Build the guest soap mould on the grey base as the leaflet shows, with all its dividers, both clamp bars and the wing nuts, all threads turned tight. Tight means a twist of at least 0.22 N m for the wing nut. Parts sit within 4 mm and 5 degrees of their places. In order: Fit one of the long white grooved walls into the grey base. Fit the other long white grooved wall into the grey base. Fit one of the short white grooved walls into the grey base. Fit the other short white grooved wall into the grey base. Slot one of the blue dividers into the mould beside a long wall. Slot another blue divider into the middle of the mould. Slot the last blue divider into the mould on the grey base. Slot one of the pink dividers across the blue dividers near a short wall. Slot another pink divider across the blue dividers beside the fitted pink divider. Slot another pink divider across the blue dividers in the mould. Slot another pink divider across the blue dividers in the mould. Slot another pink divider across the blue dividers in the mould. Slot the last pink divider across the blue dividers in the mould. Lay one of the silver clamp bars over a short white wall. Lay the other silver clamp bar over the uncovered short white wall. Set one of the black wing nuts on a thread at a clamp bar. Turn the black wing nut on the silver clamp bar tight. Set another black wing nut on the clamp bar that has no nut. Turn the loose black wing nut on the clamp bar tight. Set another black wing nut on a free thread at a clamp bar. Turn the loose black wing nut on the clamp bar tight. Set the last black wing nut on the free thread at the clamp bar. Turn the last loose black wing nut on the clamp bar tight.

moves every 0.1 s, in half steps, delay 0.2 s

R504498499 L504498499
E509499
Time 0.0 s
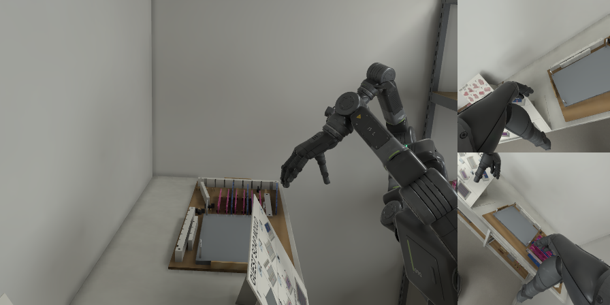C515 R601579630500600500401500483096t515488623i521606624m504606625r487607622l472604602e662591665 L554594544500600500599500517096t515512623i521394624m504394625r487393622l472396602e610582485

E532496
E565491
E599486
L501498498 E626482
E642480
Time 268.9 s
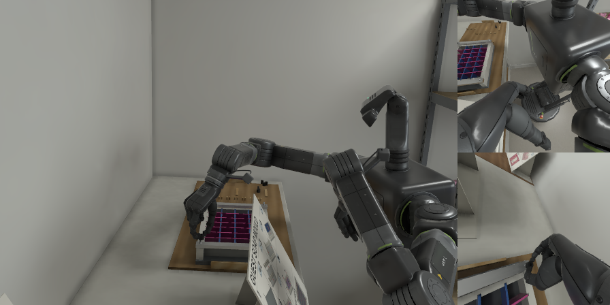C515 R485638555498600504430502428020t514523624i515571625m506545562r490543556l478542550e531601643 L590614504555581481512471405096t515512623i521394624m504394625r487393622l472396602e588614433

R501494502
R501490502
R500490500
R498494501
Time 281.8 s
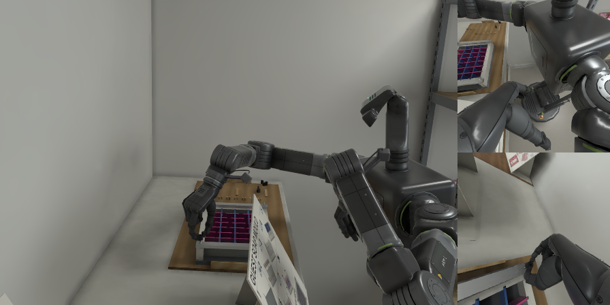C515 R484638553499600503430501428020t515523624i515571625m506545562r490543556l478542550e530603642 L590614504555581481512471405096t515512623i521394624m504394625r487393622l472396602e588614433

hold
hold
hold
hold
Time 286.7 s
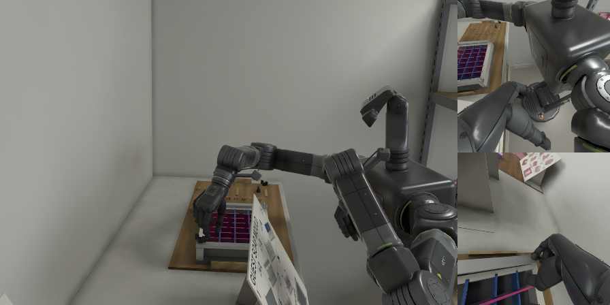C515 R492640557500600500441500419019t515521624i515566624m506544575r490540566l479539560e533606650 L590614504555581481512470405096t515512623i521394624m504394625r487393622l472396602e588614433

R466500505i499508501
R468498521i499509501e501496502
R476498533i499509501e507496517
R488498540501500502500i499506501
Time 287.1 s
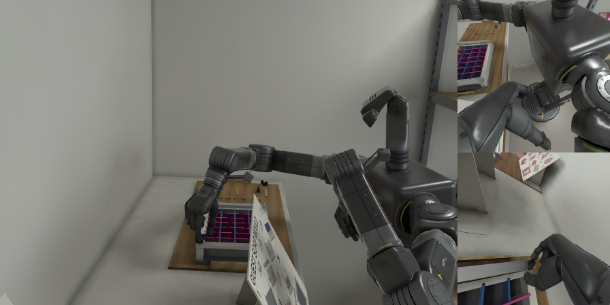C515 R486640555500600500442500419020t515521624i516568625m506544575r490540566l479539560e531607645 L590614504555581482512471405096t515512623i521394624m504394625r487393622l472396602e588614433

R505498540
R520496536500500500500i499499500
R530498527i499496500
R537498513i499493499
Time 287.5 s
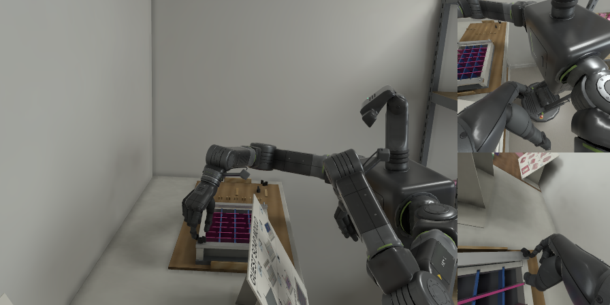C515 R484640562499600500442500419025t515521624i515579626m506544575r490540566l479539560e533607649 L590614504555581482512471405096t515512623i521394624m504394625r487393622l472396602e588614433

R537498498i500491499
R533498483i501490499
R526498472i502491499
R515498465500498500500
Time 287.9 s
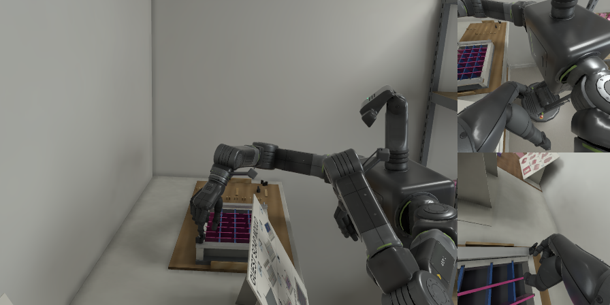C515 R490640564500600500441500419024t515521624i513576626m506544575r490540566l479539560e535607654 L590614504555581481512470405096t515512623i521394624m504394625r487393622l472396602e588614433

R500500463
R485500467
R475500476i500503501
R468500490i500506501
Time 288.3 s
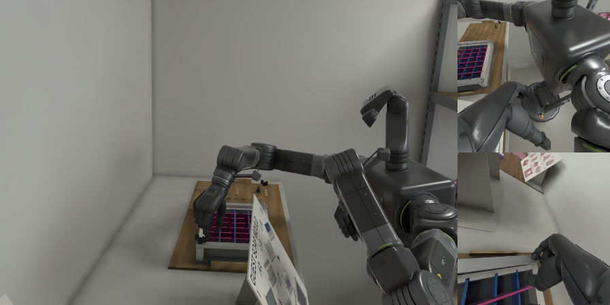C515 R492640557500600500442500419019t515521624i515566624m506544575r490540566l479539560e533607650 L590614504555581481512470405096t515512623i521394624m504394625r487393622l472396602e588614433

R466500505i499508502e498496492
R468498521i499509502
R475496531i498509501
R490498540
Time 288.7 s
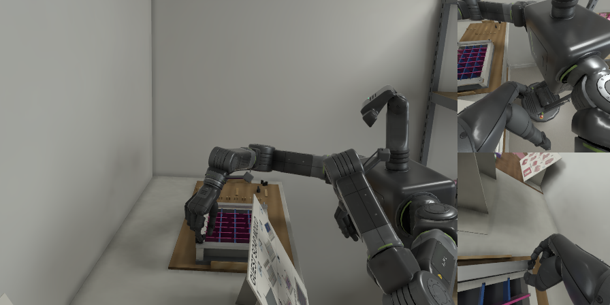C515 R486640555500600500442500418020t515521624i516568625m506544575r490540566l479539560e531607646 L590614504555581481512471405096t515512623i521394624m504394625r487393622l472396602e588614433

R503498541
R518498537500500500500
R528498528i500496500
R537498513i500494500
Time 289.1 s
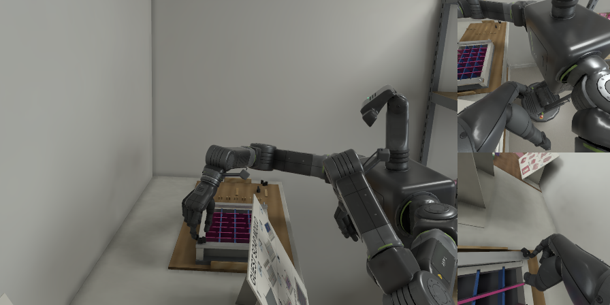C515 R484640562500600500442500418025t515521624i515579626m506544575r490540566l479539560e533607649 L590614504555581482512471405096t515512623i521394624m504394625r487393622l472396602e588614433

R537498498i501492499
R535498484i501490499
R528498474i502490499
R515498465500498500500i502493500
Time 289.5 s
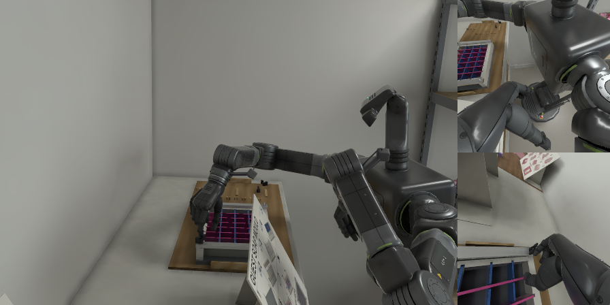C515 R490640564500600500442500419024t515521624i514577625m506544575r490540566l479539560e535607654 L590614504555581481512470405096t515512623i521394624m504394625r487393622l472396602e588614433

R500498461i501498500
R485498467
R475498476i500504501
R466500490i500506501e493494481
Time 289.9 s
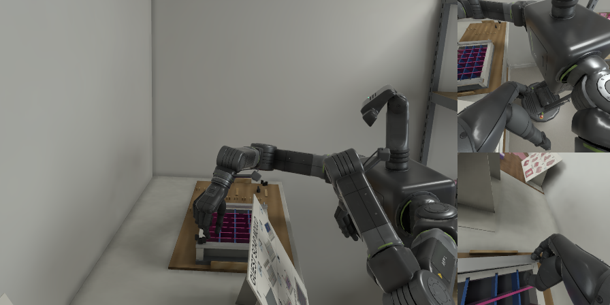C515 R492640557500600500442500418019t515521624i516565624m506544575r490540566l479539560e533607650 L590614504555581481512470405096t515512623i521394624m504394625r487393622l472396602e588614433

R466500505i499508501
R468498521i499509501
R477498531i498509501
R488498539
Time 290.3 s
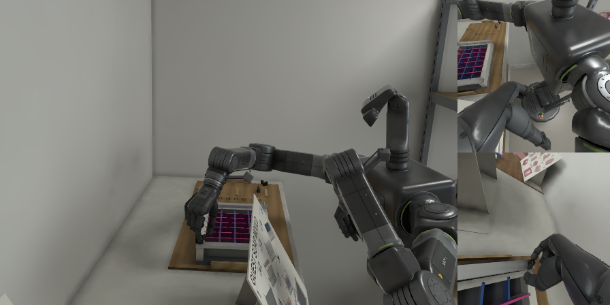C515 R486640556500600500443500418020t515521624i516568625m506544575r490540566l479539560e532606646 L590614504555581481512471405096t515512623i521394624m504394625r487393622l472396602e588614433

R503498541
R518498537500500500500
R530498527i499496500
R537498513i500494500
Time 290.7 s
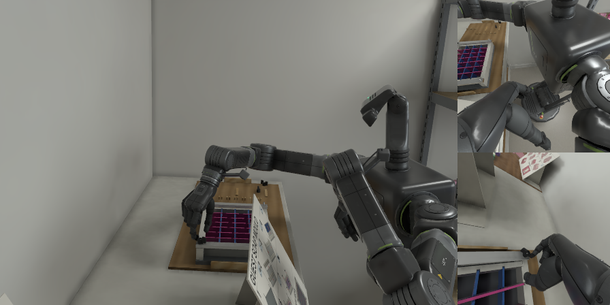C515 R484640562500600500443500418025t515521624i515579626m506544575r490540566l479539560e533607649 L590614504555581482512471405096t515512623i521394624m504394625r487393622l472396602e588614433

R537498500i500492499
R533498485i501490499
R526498474500498500500i502490499
R515498463i501493499
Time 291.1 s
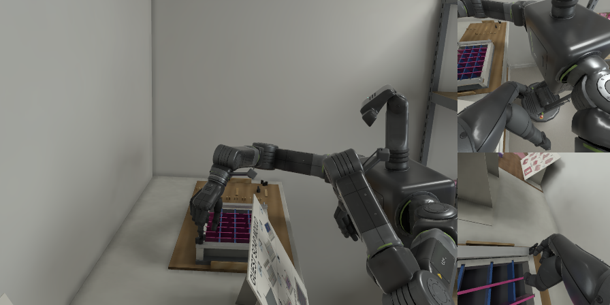C515 R490641564500600500442500418025t515521624i513577626m506544575r490540566l479539560e535607654 L590614504555581481512470405096t515512623i521394624m504394625r487393622l472396602e588614433

R500500461i501497500
R485500467i501501500
R475500478i500504501
R469500492i500506501
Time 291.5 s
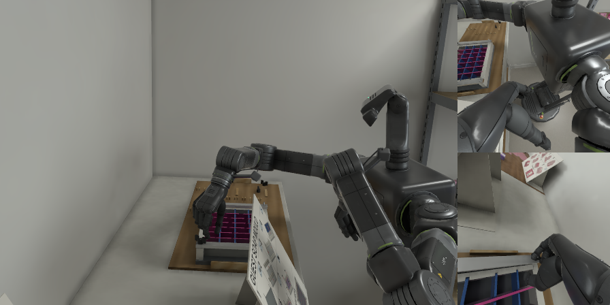C515 R491640557500600500443500418019t515521624i515565624m506544575r490540566l479539560e533607650 L590614504555581481512470405096t515512623i521394624m504394625r487393622l472396602e588614433

R469500500i499508502
R478498504i499509502e499494496
Ri498509501
Ri498508500
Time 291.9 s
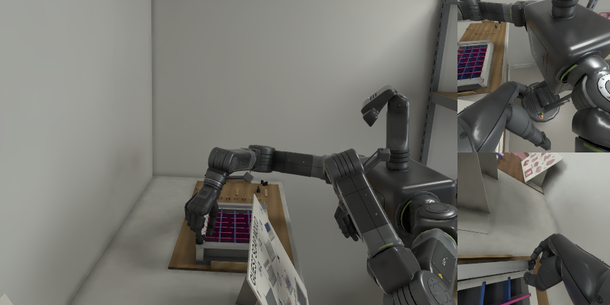C515 R486641555500600500444500417019t515521624i516567625m506544575r490540566l479539560e532608645 L590614504555581481512471405096t515512623i521394624m504394625r487393622l472396602e588614433

Ri498506500
Rt500502500i499503500
R497498503501492502500t500505500i499496500
R494498500501482502500i500495500
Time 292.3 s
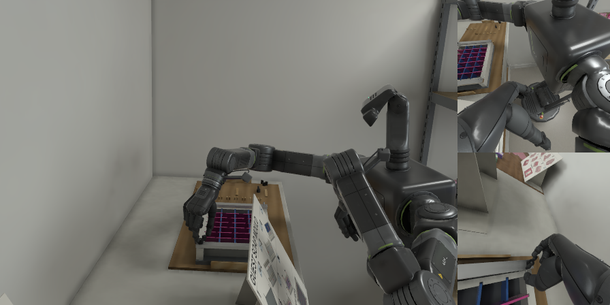C515 R486641555500600500444500417023t515521624i515574625m506544575r490540566l479539560e531607645 L590614504555581481512471405096t515512623i521394624m504394625r487393622l472396602e588614433

R493500496500474500500t500504500i500495500
R493500496500470500500t500504500i500495500
R497500497498478501500t500502500i500498500
R499498498498488501500t502516495i502484495m500500498r500500498l500500498
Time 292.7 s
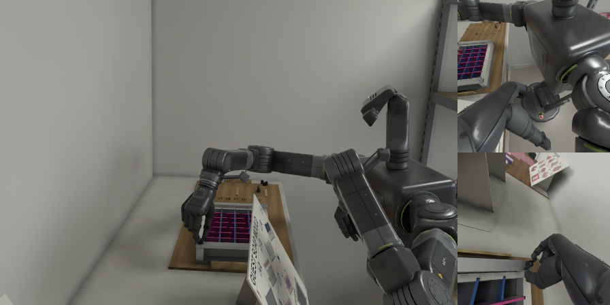C515 R484641554500600500457500410015t515526624i516568625m506544575r490540566l479539560e531608643 L590614504555581481512471405096t515512623i521394624m504394625r487393622l472396602e588614433

Rt504531488i505470488m500500497r500500497
Rt503525491i503477491m500500497l501500497
Rt503517494i503485494m500500497r500500497
Rt503510497i502490496m500500497r500500497l501501498
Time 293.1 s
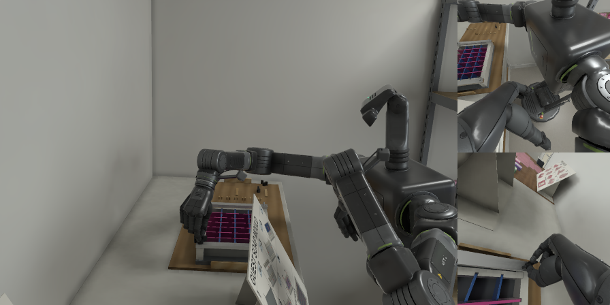C515 R484641554500600500462500407000t514538621i517555622m506544572r490540564l479539558e530609642 L590614504555581481512471405096t515512623i521394624m504394625r487393622l472396602e588614433

Rt503506498i501494498m500500497r500500497l500500498
R502498501500510500500t502499500i499500500m500500497r500500497l500500498
R502498501500536500500t502496501i500503501m500500497l500500498
R502498501502562499500t502494502i499505502m500500497r500501497l500501498
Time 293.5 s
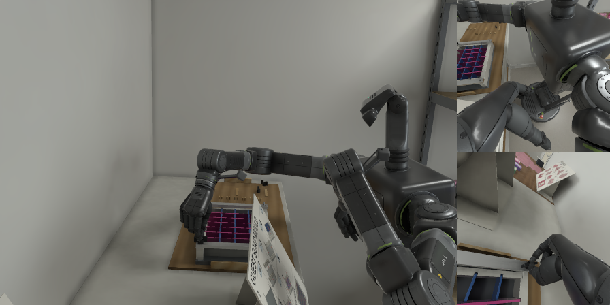C515 R484641554500600500462500408000t514541621i517555623m507544569r490540561l479540555e530609643 L590614504555581481512471405096t515512623i521394624m504394625r487393622l472396602e588614433

R502498501500574500500t503494502i499506501r499501499
R502498501500576500500t503494502i499505501m499500500r499501500e498474492
R501500502501578502500t503496501i499505501m500500502r500501502l500500502
R501498502501578502500t503497501m500499503r500500503l500499502
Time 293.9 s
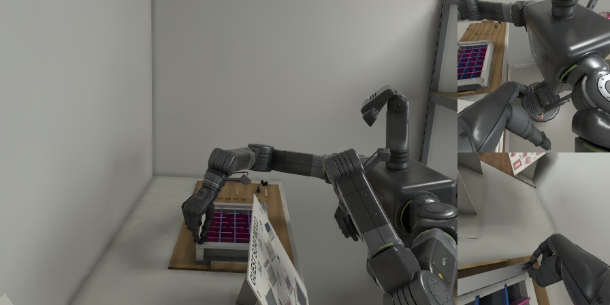C515 R484641554500600500429500430003t512534623i516559624m507544566r490541558l479541553e531606643 L590614504555581481512471405096t515512623i521394624m504394625r487393622l472396602e588614433

R501498502500578500500i499503501m500499503r500500503l501499503
R501498502500578500500m500500503r500499503
R501498502500578500500m500500503l501500502e488482441
R501498502500578500500r500500502
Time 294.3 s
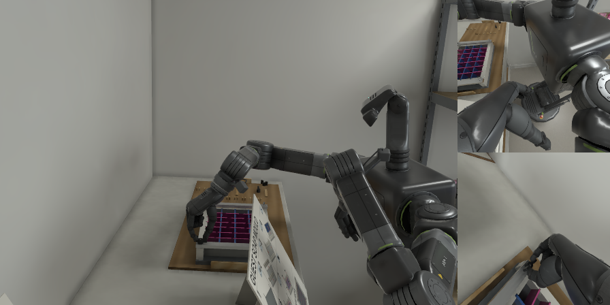C515 R484641554500600500403500475006t511531624i516561624m506543569r490541561l479540556e529602638 L590614504555581481512471405096t515512623i521394624m504394625r487393622l472396602e588614433

R501498502500578500500m500500502l500500501
R501500504500578500500t505499501e493492429
R503500503500578500500r500500501e498478430
R503500503500574500500i498503501l500500501e503464435
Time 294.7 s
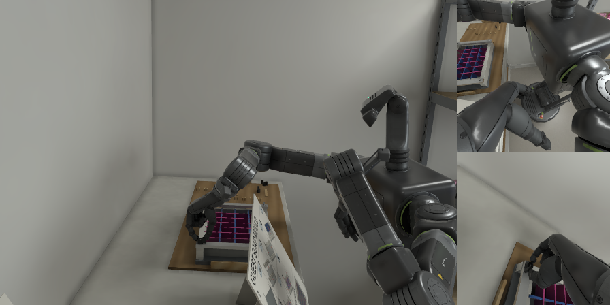C515 R484641554500600500403500526007t508530623i517561624m506543572r490541564l479540557e527600626 L590614504555581481512471405096t515512623i521394624m504394625r487393622l472396602e588614433

R503498503500556500500m500500501e506462445
R503498503502538499500
R503500503500528500500e505482472
R503500503500526500500e505482474
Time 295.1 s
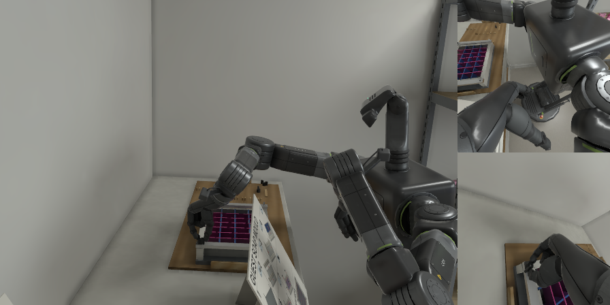C515 R484641554500600500424500564007t509530624i517561625m506543573r490541564l479540558e527594614 L590614504555581481512471405096t515512623i521394624m504394625r487393622l472396602e588614433

R503500503500524500500
R505500503499526498500e505488472
R505500503499526498500e506484469
R505500503500526500500
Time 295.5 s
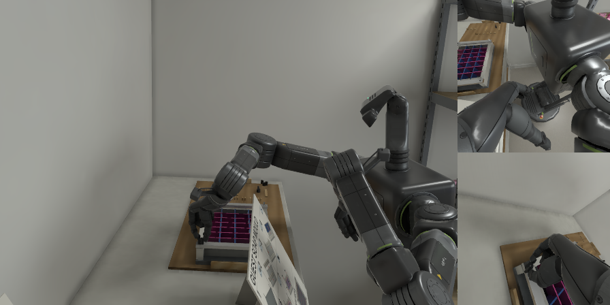C515 R484641554499600500436499577007t508530624i517561625m506543573r490541564l479540558e527591609 L590614504555581481512471405096t515512623i521394624m504394625r487393622l472396602e588614433

R505500503500526500500e507488471
R505500503499526498500
R505500503499526498500e507492471
R505500503499526498500e507494471
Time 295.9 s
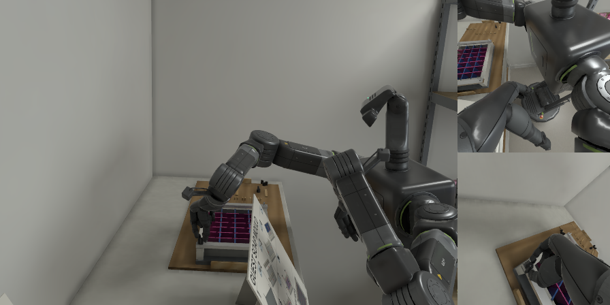C515 R484641554499600500450499587007t507530624i517561625m506543573r490541564l479540558e529588605 L590614504555581481512471405096t515512623i521394624m504394625r487393622l472396602e588614433

R505500503499526498500e509490471
R504500501499526498500
R504500501499528498500e509500471
R507500502500528500500
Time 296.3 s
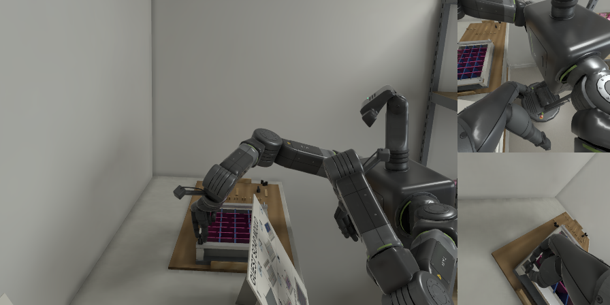C515 R483641554499600500465500594007t506530624i517561625m506543573r490541564l479540558e530586600 L590614504555581481512471405096t515512623i521394624m504394625r487393622l472396602e588614433

R506500500500526500500
R506500500499526498500
R506500500499528498500
R507500502498528499500e507502473
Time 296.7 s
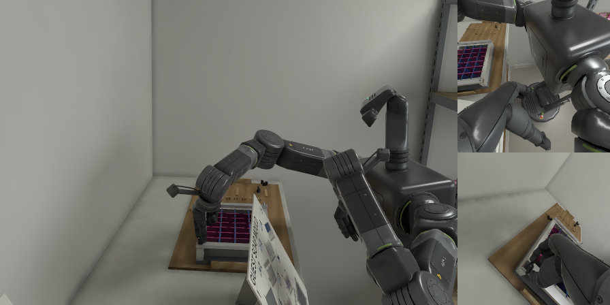C515 R483641554499600501484499599007t505530623i517561625m506543573r490541564l479540558e531587594 L590614504555581481512471405096t515512623i521394624m504394625r487393622l472396602e588614433

R502498501500492500500e501498502
hold
hold
hold
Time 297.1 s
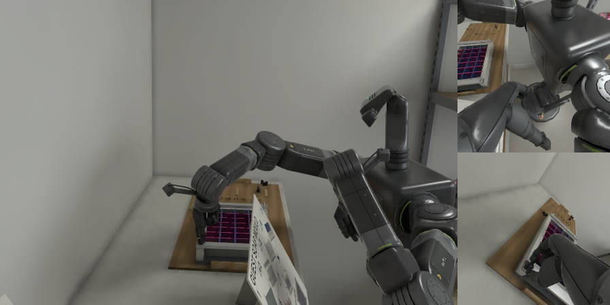C515 R483641554499600501485499599008t506530624i517561625m506543573r490541564l479540558e531587594 L590614504555581482512471405096t515512623i521394624m504394625r487393622l472396602e588614433

hold
R502498501500464500500e502470524
R503498503498424501500
R502496506498400501500
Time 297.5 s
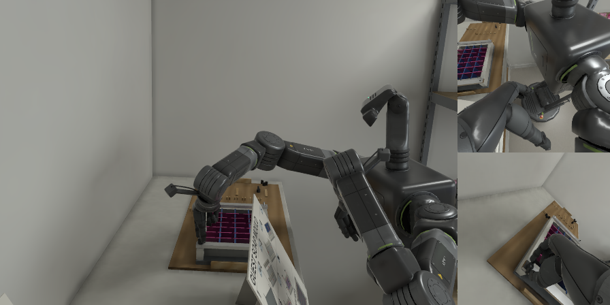C515 R483641554499600501484499599008t506530624i516561625m506543573r490541564l479540558e531587594 L590614504555581482512471405096t515512623i521394624m504394625r487393622l472396602e588614433

R501498504500406500500
R501498502500438500500t503499500i500502500m500500501r500500502l500499501
hold
Ri500501500
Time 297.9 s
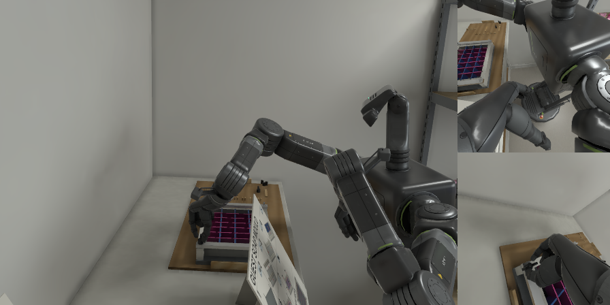C515 R483641554498600500427499568010t515529625i515564625m507543573r490541565l478539559e531579610 L590614504555581481512471405096t515512623i521394624m504394625r487393622l472396602e588614433

R502498501500500500500
hold
hold
R502470506500498500500t500495500i500506500
R503444512500494500500t500489500i500511500
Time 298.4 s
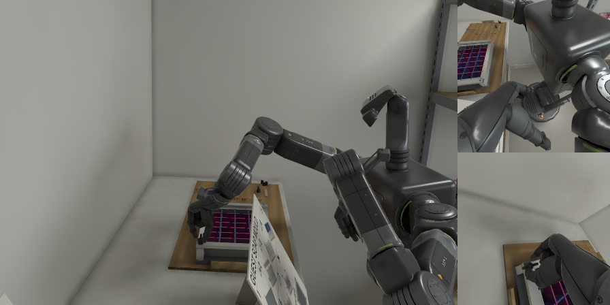C515 R484641554498600500425499566011t515528624i515565625m507544574r490541566l478539559e531579611 L590614504555581482512471405096t515512623i521394624m504394625r487393622l472396602e588614433

R513438540498482501500t500488500i500512500
R526458572498470501500t500492500
R530478597500462500500
R532490603500458500500e529492637
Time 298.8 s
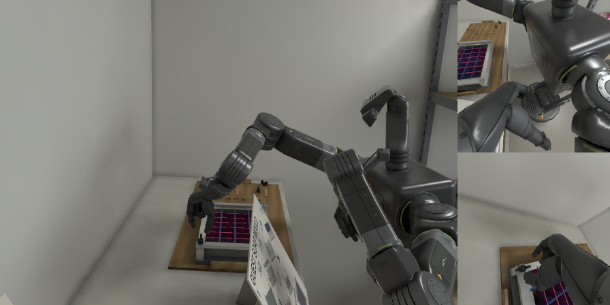C515 R485632559498600499420499560027t515518625i515576625m507544574r490541566l478539559e533574622 L590614504555581482512471405096t515512623i521394624m504394625r487393622l472396602e588614433

R534496603499458498500e539500637
R535498600499460498500
R533498601501460498500
R531498601500460500500
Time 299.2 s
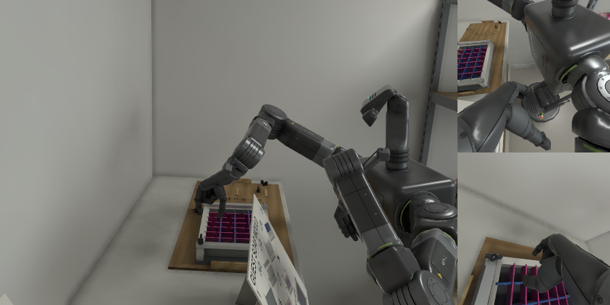C515 R491630576498600499408499539030t515516625i515578625m507544574r490541566l478539559e538573642 L590614504555581482512471405096t515512623i521394624m504394625r487393622l472396602e588614433

R533498601500460500500
R534498603500460500500
R534498603500460500500e595554607
R533500601500460500500
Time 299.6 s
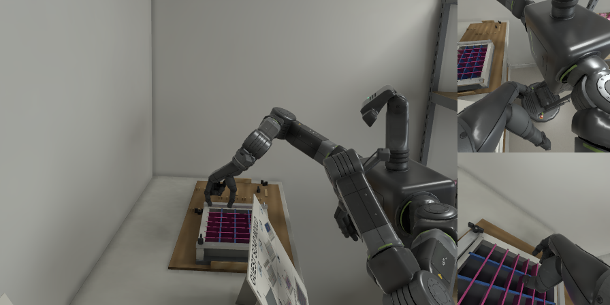C515 R498631595499600499401499513030t515516625i515578625m507544574r490541566l478539559e551580667 L590614504555581482512471405096t515512623i521394624m504394625r487393622l472396602e588614433

R535498598502458499500
R533498599502458499500
R533498599502460499500
R531498601500460500500
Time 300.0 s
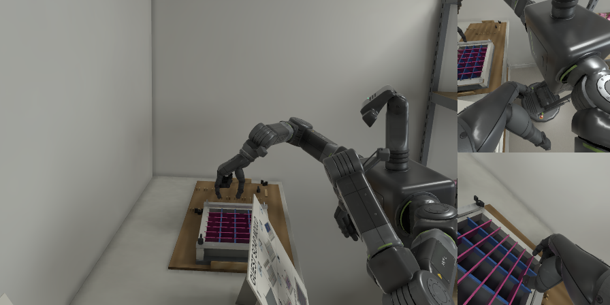C515 R505631615499600499401499485030t515516625i515578625m507544574r490541566l478539559e571593687 L590614504555581482512471405096t515512623i521394624m504394625r487393622l472396602e588614433

R533498601500458500500
R533498599502458499500
R532500597502458499500
R532500597502460499500
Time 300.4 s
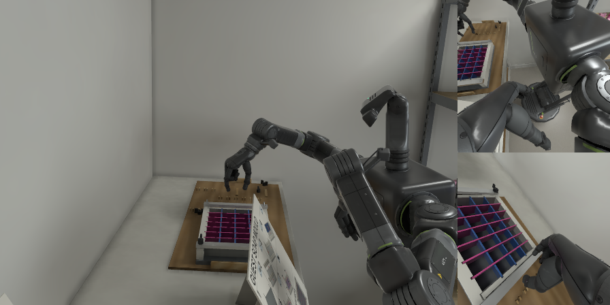C515 R512630635499600498409499458030t515516625i515578625m507544574r490541566l478539559e590607695 L590614505555581481512470405096t515512623i521394624m504394625r487393622l472396602e588614433

R531500599502460499500
R531502599502458499500e525528500
R530502597502458499500e518524499
R532504597502458499500e512518499
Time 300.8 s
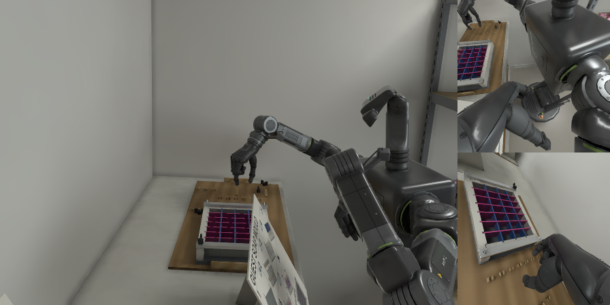C515 R519631654500600499424499435030t515516625i515578625m507544574r490541566l478539559e601615696 L590614505555581481512470405096t515512623i521394624m504394625r487393622l472396602e588614433

R532506597502460499500e504508499
R533510599502458499500
R530512597502458499500
R530516597504458499500
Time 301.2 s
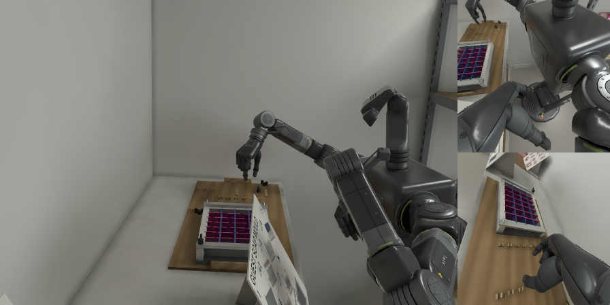C515 R525632674500600498445498417030t515516625i515578625m507544574r490541566l478539559e604619696 L590614505555581481512470405096t515512623i521394624m504394625r487393622l472396602e588614433

R530520596504460499500
R529526592504460499500
R525532576501464498500
R519536561501468498500
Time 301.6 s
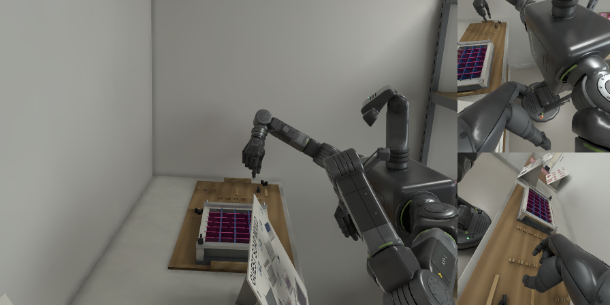C515 R532635693499600499470498405030t515516625i515578625m507544574r490541566l478539559e602617696 L590614505555581481512470405096t515512623i521394624m504394625r487393622l472396602e588614433

R515538548504472499500e484472502
R511544534504476499500
R507544519502480499500
R504532507502488499500
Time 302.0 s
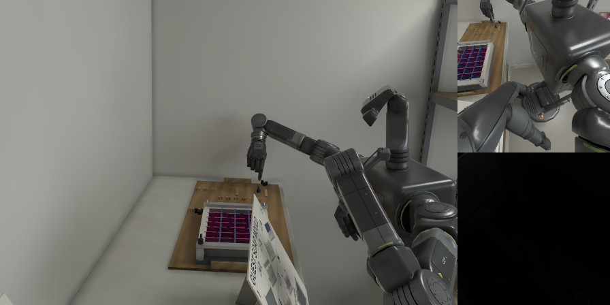C515 R537644707500600499494499400030t515516625i515578625m507544574r490541566l478539559e598612696 L590613505555581481512470405096t515512623i521394624m504394625r487393622l472396602e589614433

hold
hold
hold
hold
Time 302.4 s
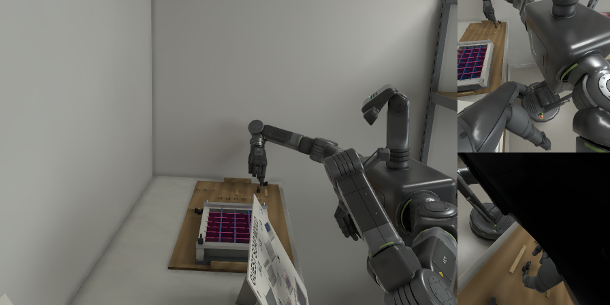C515 R538649709500600499501499400030t515516625i515578625m507544574r490541566l478539559e598611696 L590614505555581481512470405096t515512623i521394624m504394625r487393622l472396602e589614433

hold
R499496496
R498496494
hold
R499498498
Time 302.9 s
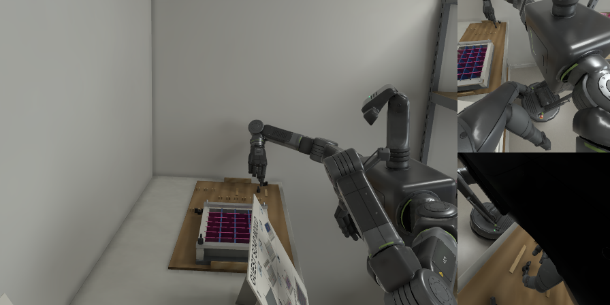C515 R538649709500600500501500400030t515516625i515578625m507544574r490541566l478539559e598611696 L590614505555581481512470405096t515512623i521394624m504394625r487393622l472396602e589614433

hold
hold
R494508500500498500500
R490520501502496501500
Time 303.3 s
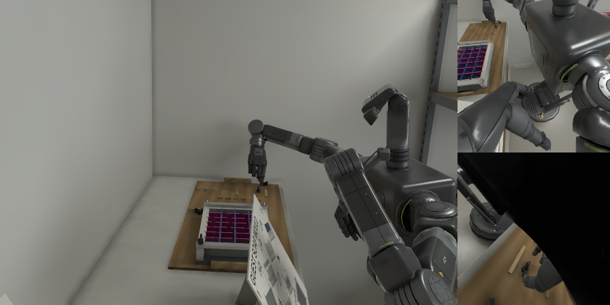C515 R538649709500600500501500400030t515516625i515578625m507544574r490541566l478539559e598611696 L590614505555581481512470405096t515512623i521394624m504394625r487393622l472396602e589614433

R490526501
R498526501
R500520500
R502514499t500504500i500498500
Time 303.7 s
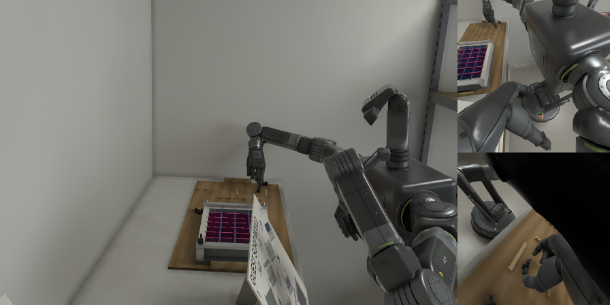C515 R536653709500600500503500400030t515516625i515578625m507544574r490541566l478539559e596611696 L590614505555581481512470405096t515512623i521394624m504394625r487393622l472396602e589614433

R499506498t500506500i500495500
R499502498t500506500
Rt500505500i500495500
Rt500504500i500495500
